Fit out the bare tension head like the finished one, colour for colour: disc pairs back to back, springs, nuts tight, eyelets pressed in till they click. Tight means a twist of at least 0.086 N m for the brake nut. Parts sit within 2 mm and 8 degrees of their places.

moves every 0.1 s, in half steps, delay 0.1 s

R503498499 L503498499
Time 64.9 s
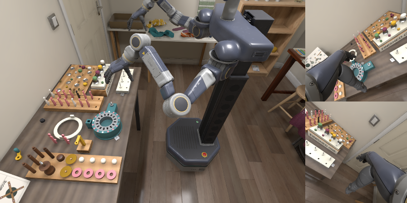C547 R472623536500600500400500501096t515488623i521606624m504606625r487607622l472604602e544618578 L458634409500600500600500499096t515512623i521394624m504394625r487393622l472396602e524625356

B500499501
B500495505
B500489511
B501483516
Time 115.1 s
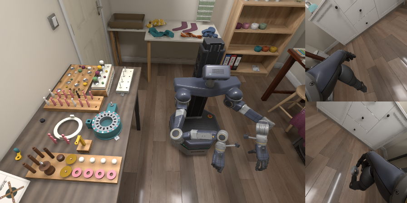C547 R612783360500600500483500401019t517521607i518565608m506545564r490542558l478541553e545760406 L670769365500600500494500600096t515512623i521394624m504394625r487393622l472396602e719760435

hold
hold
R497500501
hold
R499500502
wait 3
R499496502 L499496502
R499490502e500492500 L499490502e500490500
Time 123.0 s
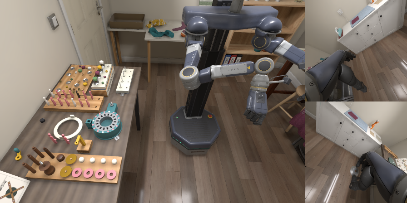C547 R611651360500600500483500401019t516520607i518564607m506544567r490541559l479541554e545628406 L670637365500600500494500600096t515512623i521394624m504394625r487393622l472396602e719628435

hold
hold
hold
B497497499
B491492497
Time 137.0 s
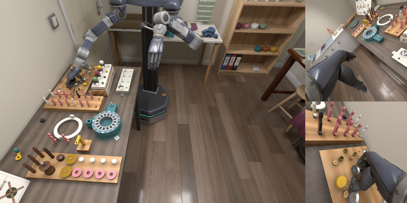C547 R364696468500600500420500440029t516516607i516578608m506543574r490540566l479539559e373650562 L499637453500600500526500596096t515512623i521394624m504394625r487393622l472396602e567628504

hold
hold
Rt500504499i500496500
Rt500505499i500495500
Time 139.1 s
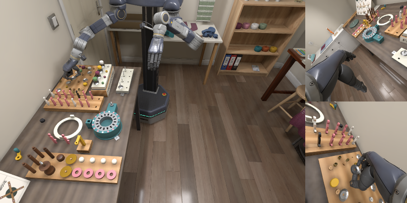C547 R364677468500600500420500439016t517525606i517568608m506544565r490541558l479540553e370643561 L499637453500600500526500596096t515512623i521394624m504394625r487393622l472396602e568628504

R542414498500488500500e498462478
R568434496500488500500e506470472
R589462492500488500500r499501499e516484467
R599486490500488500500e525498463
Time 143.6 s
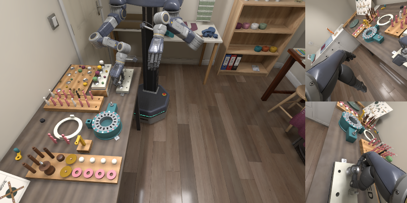C547 R442686461500600500451500413017t517524607i518568607m506545564r490542557l478541552e396644536 L499637453500600500526500596096t515512623i521394624m504394625r487393622l472396602e567628504

R501522503
R501512503
hold
hold
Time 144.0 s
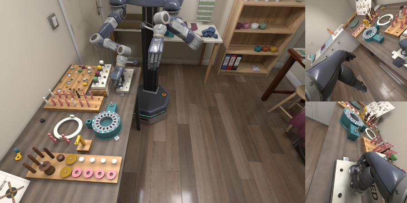C547 R442690461500600500451500413017t517524607i518568607m506545564r490542557l478541552e396647537 L499637453500600500526500596096t515512623i521394624m504394625r487393622l472396602e567628504

hold
Rt500502499i500498499
Rt501500500i500499500
Rt500498500i500501500
Rt500497500i500503500
Rt499495500i500504500
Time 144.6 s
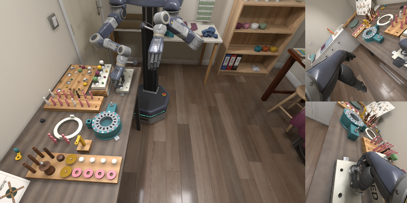C547 R442690461500600500451500413018t517524607i518568607m506545564r490542557l478541552e396647537 L499637453500600500526500596096t515512623i521394624m504394625r487393622l472396602e567628504

Rt499493500i499508500m500499503r500500502l500500502
Rm500499506l500500503
Rm500499507r500499506l500500503
Ri499502501m500500506r500500504l501497504
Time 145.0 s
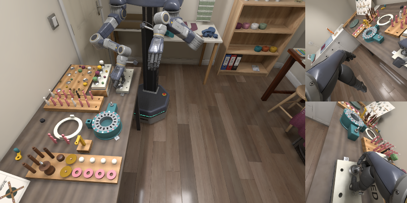C547 R443690461500600500451500413028t516517607i517576607m506543567r490542559l478541554e396647537 L499637453500600500526500596096t515512623i521394624m504394625r487393622l472396602e568628504

Rm500500504r500501503l501498503
Rr500500502l501499503
Rr500500502
R498490504t500501500m500500501
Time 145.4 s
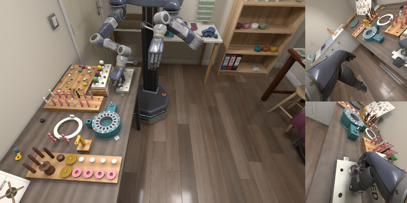C547 R443690461500600500451500413030t516516607i516578608m506543573r490541564l479539558e396647537 L499637453500600500526500596096t515512623i521394624m504394625r487393622l472396602e567628504

R498478504r500499501l500500501
R499456502e497474489
R499430502r500499501e498462483
R499410502500502500500e499456481
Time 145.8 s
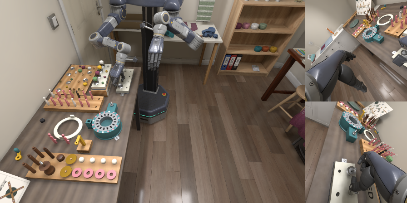C547 R442683461500600500451500413029t516516607i516578608m506543574r490541565l478539560e396644536 L499637453500600500526500596096t515512623i521394624m504394625r487393622l472396602e567628504

R500396504502506501500e506450476
R485396506500510500500e502448480
R459406507500512500500
R430436512500514500500
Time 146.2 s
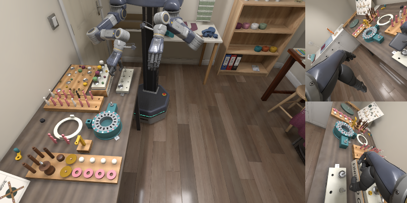C547 R440661461500600499447500415029t516517607i516578608m506543574r490540566l478539560e396634532 L499637453500600500526500596096t515512623i521394624m504394625r487393622l472396602e567628504

R406476517500514500500
R395506517500514500500e446510541
R390520517500514500500e444514547
R392522518500514500500e451516548
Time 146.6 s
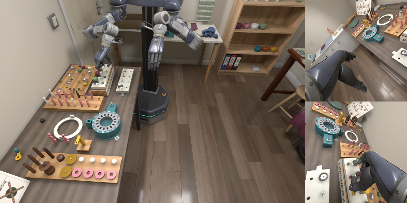C547 R420657464500600500438500422029t516517607i516578608m506543574r490540566l478539560e386632538 L499637453500600500526500596096t515512623i521394624m504394625r487393622l472396602e567628504

R394522519500514500500e457518549
R394522519500514500500e461518550
R395524517500516500500e465514547
R395522517499516502500e470514545
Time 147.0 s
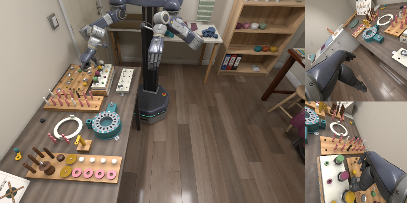C547 R396663468501600500430500429029t516517607i516578608m506543574r490540566l478539560e376636549 L499637453500600500526500596096t515512623i521394624m504394625r487393622l472396602e568628504

R395522517499514502500e474512543
R394522519500514500500e478508540
R394522519500514500500e481504535
R395524517499514502500
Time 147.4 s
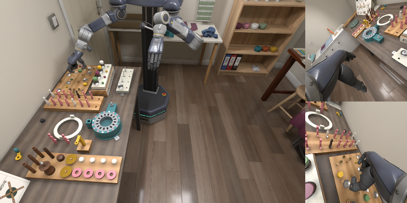C547 R372668471500600500422500437029t516517607i516578608m506543574r490540566l478539560e369638559 L499637453500600500526500596096t515512623i521394624m504394625r487393622l472396602e568628504

R397530517499514502500
R410544514500514500500
R430566512500514500500
R454574509499512502500e507524508
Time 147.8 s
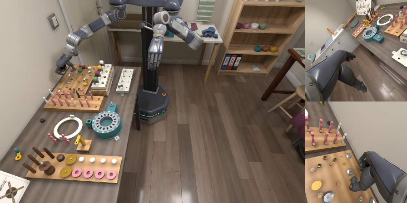C547 R351677474501600500416500446029t516517607i516578608m506543574r490540566l478539560e367641566 L499637453500600500526500596096t515512623i521394624m504394625r487393622l472396602e568628504

R478564506499510502500
R495542504
R502518501
R502504501
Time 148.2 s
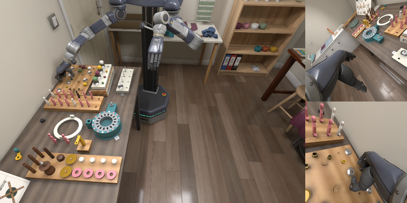C547 R346689475500600500413500451029t516517607i516578608m506543574r490540566l478539560e369646567 L499637453500600500526500596096t515512623i521394624m504394625r487393622l472396602e568628504

hold
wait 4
R504498502
hold
hold
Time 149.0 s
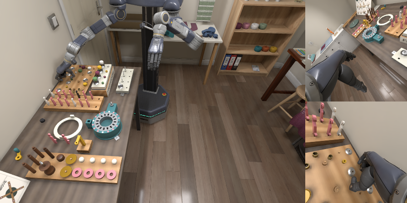C547 R346689475500600500413500451029t516517607i516578608m506543574r490540566l478539560e369646567 L499637453500600500526500596096t515512623i521394624m504394625r487393622l472396602e568628504

hold
R501508503489502491500
R500516504479502484500
R499522506481500485500
R500524504485498490500
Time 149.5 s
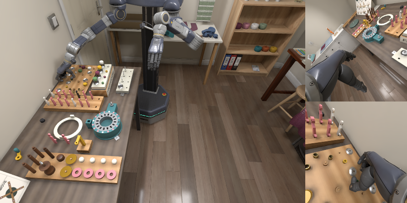C547 R347691475506600492412501452029t516517607i516578608m506543574r490540566l478539560e369650571 L499637453500600500526500596096t515512623i521394624m504394625r487393622l472396602e568628504

R501522503492500493500
R502516501
hold
hold
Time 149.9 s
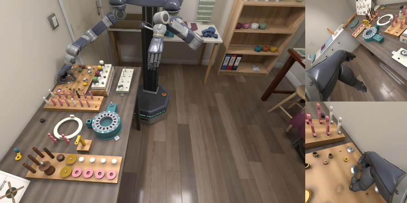C547 R347696475512598486413503451029t516517607i516578608m506543574r490540566l478539560e370654574 L499637453500600500526500596096t515512623i521394624m504394625r487393622l472396602e568628504

hold
Rt501506499i501495500
hold
Ri501495500
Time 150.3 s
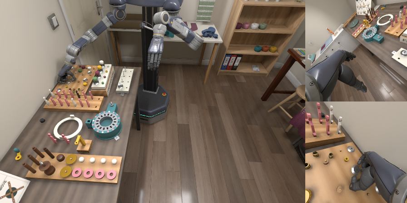C547 R347696475511598486413503451025t517520607i516575608m506543574r490540566l478539560e370654574 L499637453500600500526500596096t515512623i521394624m504394625r487393622l472396602e568628504

Ri500495500
Rt500501500i500495500
Rt500499500i501495500
Rt499496500i500495500
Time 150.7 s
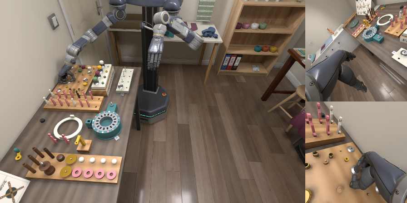C547 R347696475511598486413503451018t517523606i517569608m506543574r490540566l478539560e370654574 L499637453500600500526500596096t515512623i521394624m504394625r487393622l472396602e568628504

Rt500501500i500499499
Rt500505499i500497498m500500497r500500497l501500498
hold
Rt500504499i501496499m500500497r500500497l501500497
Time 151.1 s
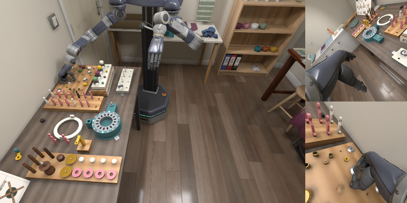C547 R347696475511598486413503451018t517523607i517567607m506543573r490540564l479539559e370654574 L499637453500600500526500596096t515512623i521394624m504394625r487393622l472396602e568628504

R499494502m500500497r500500497
R500490500503500504500m500500497l500500497
R503486499510500510500m500500497r500500497
R505486498517500514500e494470469
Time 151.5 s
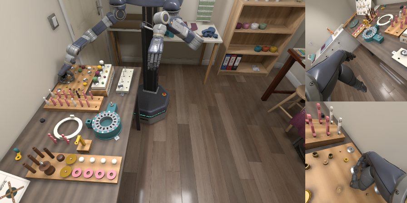C547 R346695475509599488413502451017t517524607i517568608m506543569r490540561l479539555e370653574 L499637453500600500526500596096t515512623i521394624m504394625r487393622l472396602e568628504

R505486498519500515500m500500497r500501498l501501498
R503478499515498510500
R502464501
R501442503502500501500m500501499r500501499l500501499
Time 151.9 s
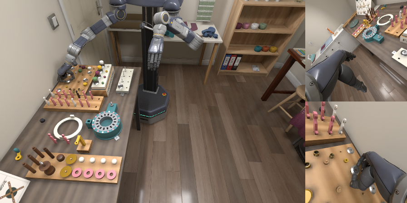C547 R347691474500600500413500451017t517524607i517568608m506543566r490541559l479540553e369648568 L499637453500600500526500596096t515512623i521394624m504394625r487393622l472396602e567628504

R503416504
R516404504500496500500e485458490
R536406501500490500500e488458489
R561424501500490500500e496470486
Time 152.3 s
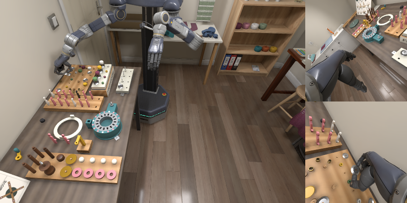C547 R349673475500600500414500449017t517524607i517568608m506544565r490542558l479541552e367641566 L499637453500600500526500596096t515512623i521394624m504394625r487393622l472396602e568628504

R587448504500490500500e503484481
R601470503500490500500e510496478
R606484501500490500500e514502474
R607490504503490499500e517502468
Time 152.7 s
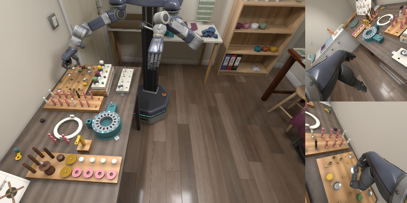C547 R368663475500600499418499442017t517524607i517568608m506544565r490542558l479541552e367637563 L499637453500600500526500596096t515512623i521394624m504394625r487393622l472396602e568628504

R607490504503488499500e520500463
R608488502500488500500e524498461
R607490504500490500500e528498458
R607490504500490500500e532496454
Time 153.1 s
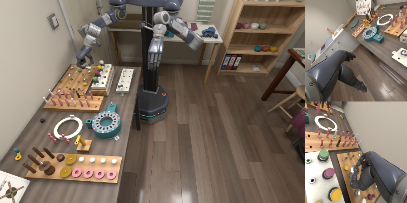C547 R392661475499600500423499436017t517524607i517568608m506544565r490542558l479541552e371637556 L499637453500600500526500596096t515512623i521394624m504394625r487393622l472396602e567628503

R607490504501490498500e539494450
R607488504501490498500e544494449
R605488503500490500500e547490448
R606490501500490500500e554492448
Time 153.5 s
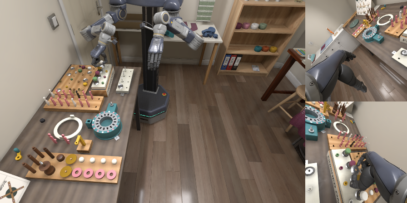C547 R415659476500600500428500430017t517524607i517568608m506544565r490542558l479541552e379636546 L499637453500600500526500596096t515512623i521394624m504394625r487393622l472396602e567627504

R605494503500490500500e554490452
R598514504501490498500e545482461
R585544503501490498500e538494473
R558570502498490499500e525522491
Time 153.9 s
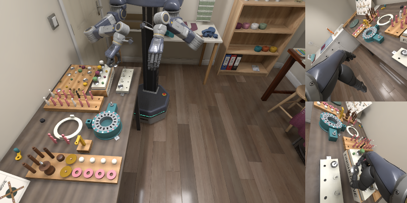C547 R438661476500600500434500425017t517524607i517568608m506544565r490542558l479541552e390633535 L499637453500600500526500596096t515512623i521394624m504394625r487393622l472396602e567628504

R528590504498490499500
R507586504500490500500
R499568502500492500500
R499542502
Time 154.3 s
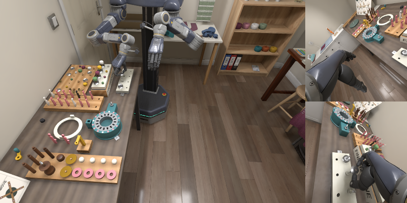C547 R444679476499600500440500420017t517524607i517568608m506544565r490542558l479541552e393640536 L499637453500600500526500596096t515512623i521394624m504394625r487393622l472396602e567628504

R499518502
R499504502
hold
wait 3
R498498504
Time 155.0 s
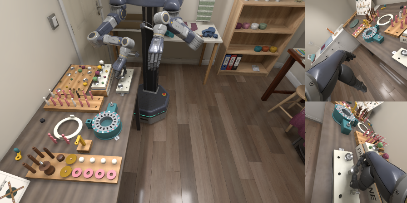C547 R444683476500600500440500420017t517524607i517568608m506544565r490542558l479541552e393644538 L499637453500600500526500596096t515512623i521394624m504394625r487393622l472396602e567628504

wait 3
R499504502
R498508504
R498514504e496500503
R499522502
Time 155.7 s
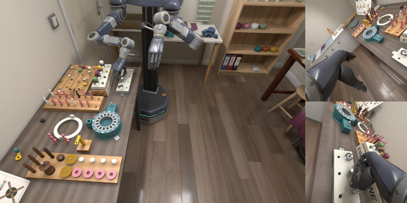C547 R443684476500600500440500420017t517524607i517568608m506544565r490542558l479541552e393644538 L499637453500600500526500596096t515512623i521394624m504394625r487393622l472396602e567628504

R499528502
R501530503
R501524503
R499514502
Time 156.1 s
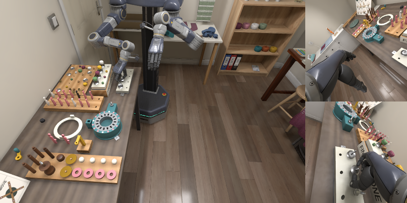C547 R443690477500600500440500420017t517524607i517568608m506544565r490542558l479541552e393646539 L499637453500600500526500596096t515512623i521394624m504394625r487393622l472396602e567628504

hold
hold
hold
Rt499501500i500497499
Rt500501500i500499500
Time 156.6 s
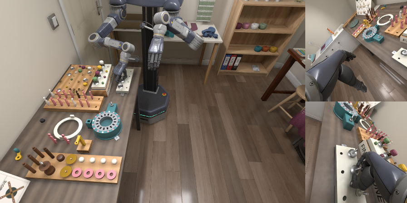C547 R443692476500600500440500420017t517524607i517568608m506544565r490542558l479541552e393647540 L499637453500600500526500596096t515512623i521394624m504394625r487393622l472396602e567628504

Rt500498500i500502500
Rt500497500i500503500
Rt500495500i500505500
Rt499494500i499508500m500499504r500499502l500499502
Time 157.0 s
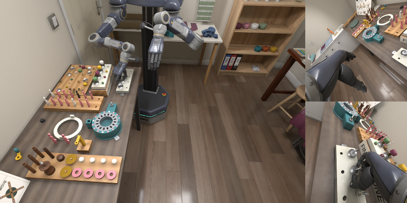C547 R443692476500600500440500420020t517522607i517570608m506544565r490542558l479541552e393647540 L499637453500600500526500596096t515512623i521394624m504394625r487393622l472396602e567628504

Rm500500506r500499504l500499503
Ri499504499m500500506
Rm500500505
Rr500500502l500500502
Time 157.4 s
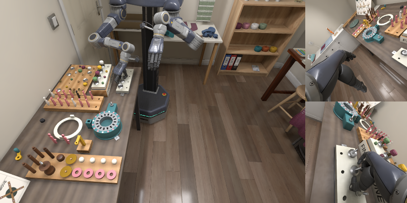C547 R443692476500600500440500420029t516516607i516577608m506544570r490541561l478540555e393647540 L499637453500600500526500596096t515512623i521394624m504394625r487393622l472396602e567628504

Rm500500502
Rr500500502
R499492502m500500501r500500502l500500502
R501478503r500500502
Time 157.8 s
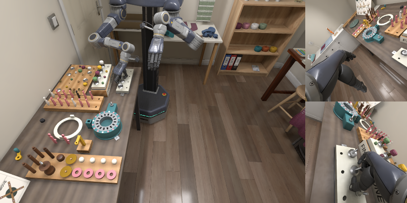C547 R443692476500600500440500420029t516516607i516578607m506544574r490541564l478540557e393647540 L499637453500600500526500596096t515512623i521394624m504394625r487393622l472396602e567628504

R501456503r500500502
R499432502e497466485
R496410503500506500500l501499501e501454478
R492396502500518500500e510454474
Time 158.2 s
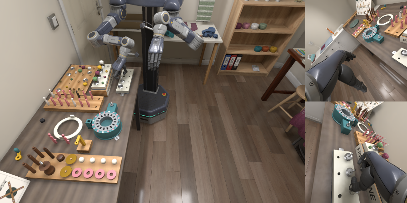C547 R443680476500600500440499420029t516516607i516578607m506544574r490540566l478540559e392643538 L499637453500600500526500596096t515512623i521394624m504394625r487393622l472396602e567628504

R472404505500526500500e502452480
R441424508500530500500e471438498
R411450508500532500500e445428518
R396480511500532500500e437430532
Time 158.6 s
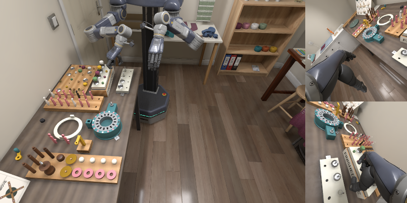C547 R434662477500600499425499434029t516516607i516578607m506544574r490540566l479539560e391631534 L499637453500600500526500596096t515512623i521394624m504394625r487393622l472396602e567628504

R390498513500532500500e438440541
R390504513500532500500e446440544
R391506511500532500500e453440545 Le498502499
R391506511500532500500e460466544
